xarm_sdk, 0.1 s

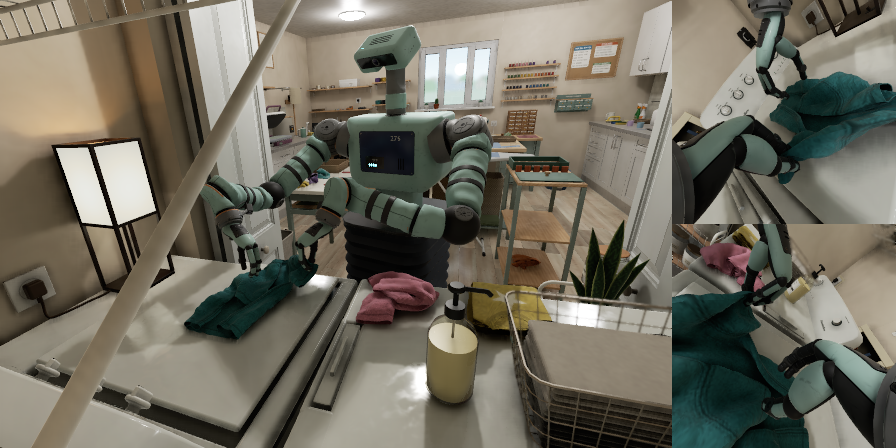R 563 -130 97, 8 0 -100, 22 98 2, 39, tips 13 14 104, 18 65 105, 3 65 105. L 465 -23 87, 5 -5 -100, -97 22 -6, 0, tips 13 -32 106, 19 -42 106, 5 -40 107. Base. Camera 1013 470 470, -76 -55 -35, -57 82 -6
right.set_servo_cartesian([563.2, -129.9, 97.0, 178.8, 4.4, 167.2])
right.set_gripper_position(413)
right.move_thumb(12.6, 13.7, 104.2)
right.move_index(17.9, 65.4, 105.2)
right.move_middle(3.5, 65.4, 104.9)
left.set_servo_cartesian([464.7, -23.4, 86.7, -176.4, -2.0, -103.0])
left.set_gripper_position(0)
left.move_thumb(13.2, -32.1, 105.9)
left.move_index(18.7, -42.2, 105.5)
left.move_middle(5.4, -40.2, 106.7)
base.move(0.0, 0.0, 0.0)

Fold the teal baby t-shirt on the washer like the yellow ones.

right.set_servo_cartesian([564.3, -128.8, 96.7, 178.8, 4.4, 167.4])
right.set_gripper_position(411)
right.move_thumb(12.7, 13.3, 104.2)
right.move_index(17.9, 65.3, 105.2)
right.move_middle(3.4, 65.2, 104.9)
left.set_servo_cartesian([462.8, -22.0, 86.7, -176.5, -2.1, -102.5])
left.move_thumb(16.0, -60.8, 93.1)
left.move_index(15.4, -24.9, 97.8)
left.move_middle(3.9, -29.9, 100.8)
base.move(0.0, -0.1, 0.0)
